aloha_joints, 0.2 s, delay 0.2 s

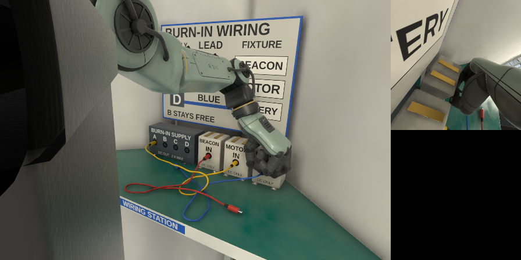R joints 50 16 68 -30 -83 97, 338 -448 40, 14 3 -99, -78 -61 -13, 0, tips 23 43 129, 25 65 131, 8 54 75, -14 52 67. Torso joints 824. Base. Camera -172 -136 327, 93 -24 -28, -24 -97 2
[0.867, 0.273, 1.184, -0.520, -1.444, 1.698, 0.00, 0.023, 0.043, 0.129, 0.025, 0.065, 0.131, 0.008, 0.054, 0.075, -0.014, 0.052, 0.067, 0.824, 0.000, 0.000, 0.000]

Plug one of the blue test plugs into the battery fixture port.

[0.867, 0.304, 1.143, -0.521, -1.432, 1.705, 0.00, 0.028, 0.067, 0.114, 0.030, 0.043, 0.115, 0.008, 0.054, 0.075, -0.014, 0.052, 0.067, 0.824, 0.000, 0.000, 0.000]
